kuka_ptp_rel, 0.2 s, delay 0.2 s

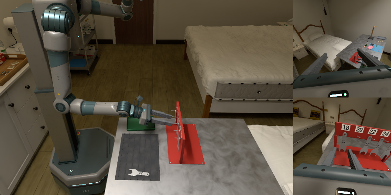R joints -10 3 20 105 -153 24 -22, 589 -426 64, 94 -17 -29, -17 -99 0, 48. L joints 66 31 -27 133 -109 79 29, 555 34 610, 51 -78 -35, -83 -56 4, 128. Torso joints 849. Camera 332 -1286 833, 12 81 -57, 99 -15 0

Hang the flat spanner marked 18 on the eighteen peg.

R: PTP_REL {A1 -1.59, A2 -1.24, A3 0.99, A4 2.17, A5 1.48, A6 0.71, A7 -1.98}
L: PTP_REL {A1 -0.04, A2 0.03, A3 0.02, A4 0.05, A5 0.00, A6 -0.01, A7 0.01}
